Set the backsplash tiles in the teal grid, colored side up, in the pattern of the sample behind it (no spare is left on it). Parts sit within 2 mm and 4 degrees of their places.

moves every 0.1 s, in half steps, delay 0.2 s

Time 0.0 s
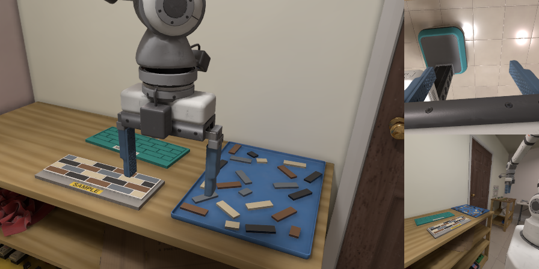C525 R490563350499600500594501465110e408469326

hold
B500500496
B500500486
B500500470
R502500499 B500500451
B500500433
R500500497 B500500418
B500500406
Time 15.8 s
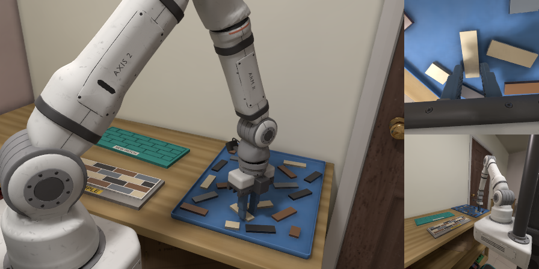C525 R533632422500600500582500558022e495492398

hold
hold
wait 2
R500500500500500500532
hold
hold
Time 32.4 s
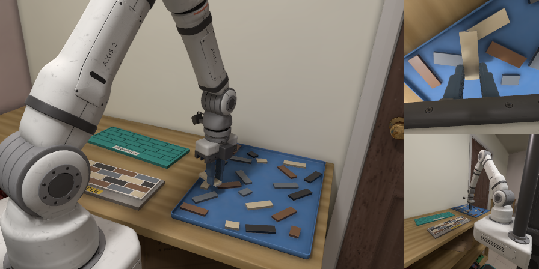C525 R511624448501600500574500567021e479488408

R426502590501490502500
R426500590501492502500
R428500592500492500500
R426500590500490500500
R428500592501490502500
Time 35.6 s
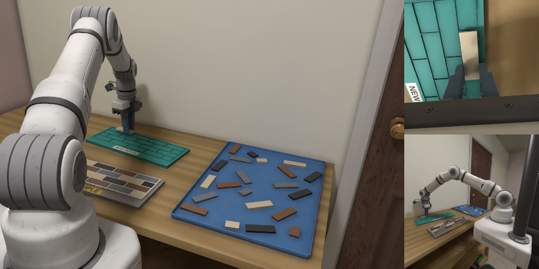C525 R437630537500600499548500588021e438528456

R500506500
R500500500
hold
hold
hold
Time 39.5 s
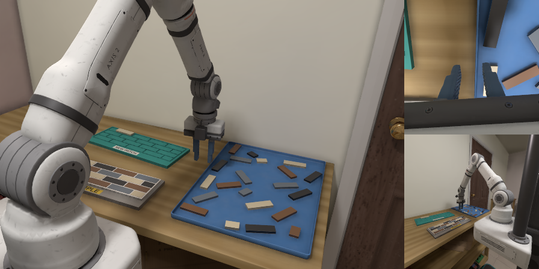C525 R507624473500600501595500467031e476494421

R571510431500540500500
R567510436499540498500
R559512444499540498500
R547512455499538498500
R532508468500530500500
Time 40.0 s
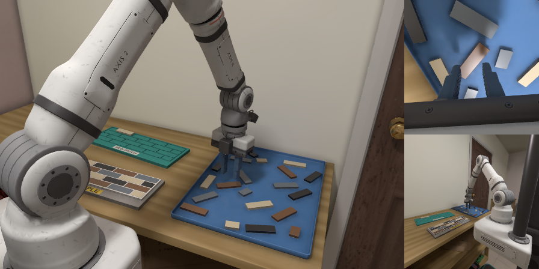C525 R526625456500600501577501436031e486495413

R521504481500522500500
R509502491500512500500
hold
R500500500
hold
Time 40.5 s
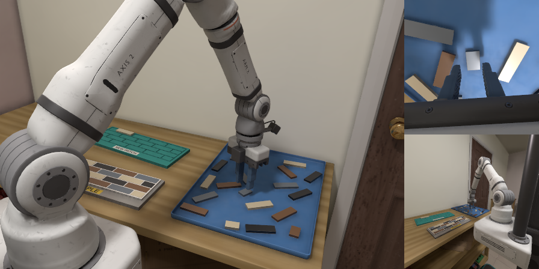C525 R534627449500600500560500420031e491496410

hold
R502506499
R500514497500502500500
R500520497
R500522497
R499520498
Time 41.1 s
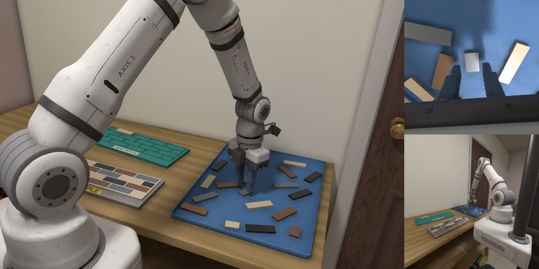C525 R534629448500600500559500419031e492497410

R499516498
R500510500
hold
hold
R500500500500500500469
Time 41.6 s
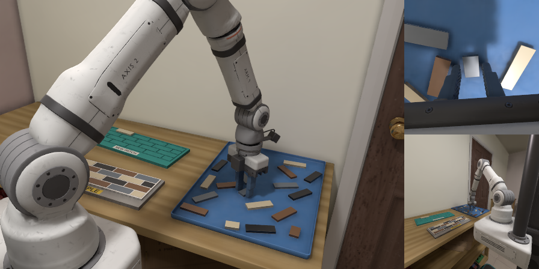C525 R534633448500600500559500419031e494499412

hold
hold
hold
hold
hold
hold
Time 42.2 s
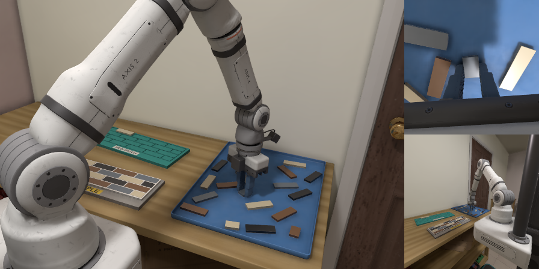C525 R534634448500600500559500419021e494499412

hold
R500488500
R498478501
R490470507500490500500
R480468517500480500500
R466470531500470500500
R450474544500464500500
R434480559500462500500
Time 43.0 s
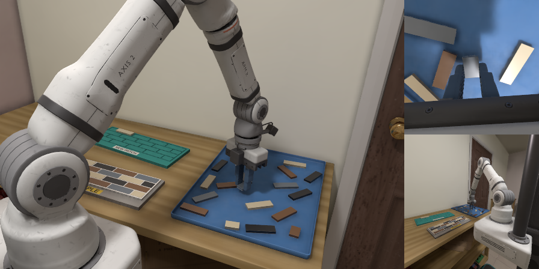C525 R532628450500600500564500423021e491496411

R423486568500460500500
R418492574500460500500
R414496577500460500500
R413498578500462500500
R413500578501460502500
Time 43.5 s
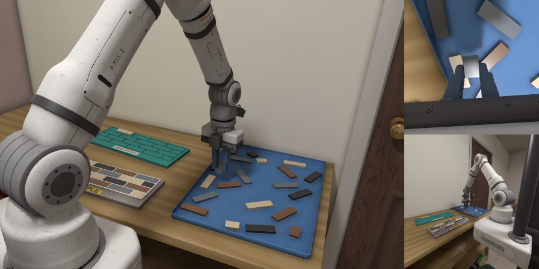C525 R515624464500600500586500449021e480494417

R414500577501460502500
R414500577500460500500
R414500577500462500500
R413500575500462500500
R413500575501460502500
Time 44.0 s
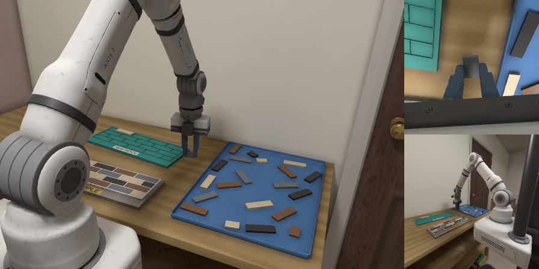C525 R493624484500600500598500482021e468496427

R414498577501460502500
R414498577501460502500
R414500577500460500500
R413500578500462500500
R413500578500462500500
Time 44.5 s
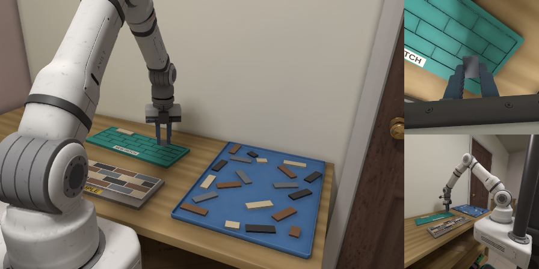C525 R470623503500600500599500517021e456502437

R414500577501460502500
R414502577501460502500
R414504577501460502500
R413508575502462499500
R417510573502462499500
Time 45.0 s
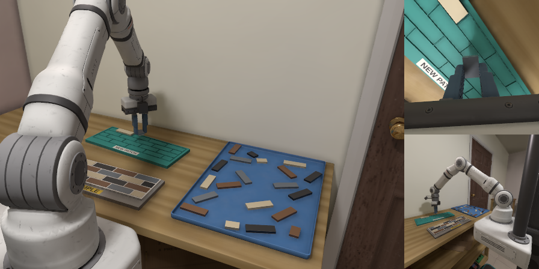C525 R448624523500600500586500550021e444512447

R420512570500460500500
R433512561501460502500
R445512551501462502500
R462508534501468502500
R476506522500478500500
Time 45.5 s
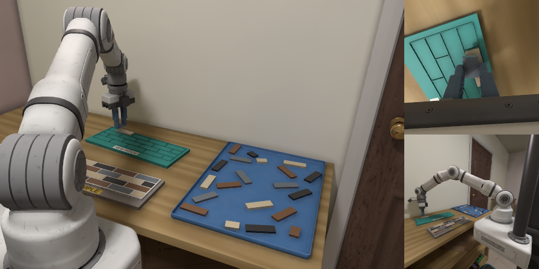C525 R427626541500600499564500577021e433530456

R490504510502488499500
hold
hold
hold
hold
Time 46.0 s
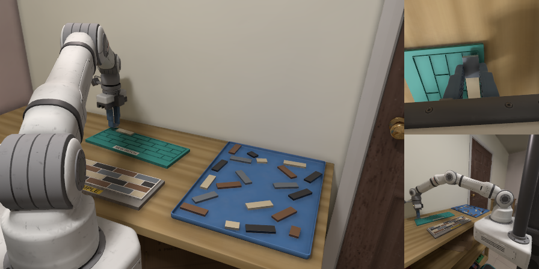C525 R421628546500600500549500587021e430537459

R500498500
R500500500
R499506498
R500512497
R500514497
R502514499
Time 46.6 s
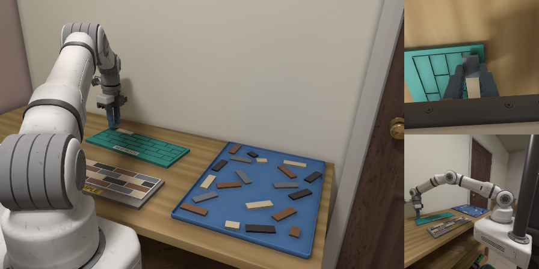C525 R421629546500600500549500587021e430538459

R500512500
R500508500
hold
R499500498500500500510
hold
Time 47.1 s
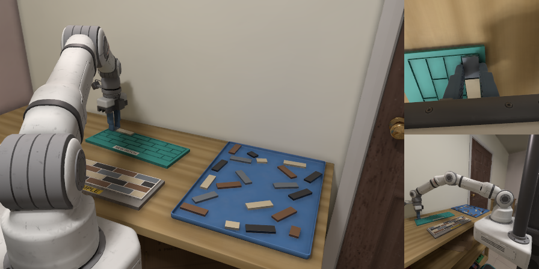C525 R421632546500600500549500587021e430539459

hold
R500500500
hold
hold
hold
hold
